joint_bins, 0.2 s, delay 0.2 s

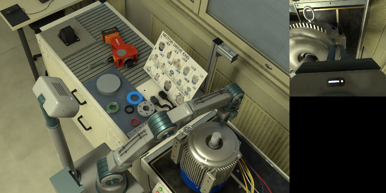R joints 26 32 16 63 -9 85 -103, 619 -169 352, 0 -1 -100, 100 2 0, 16. Torso joints 597. Base. Camera -273 -620 1798, 38 45 -81, 78 -63 2

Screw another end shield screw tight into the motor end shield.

120 127 114 127 136 128 191 0 128 128 128 128
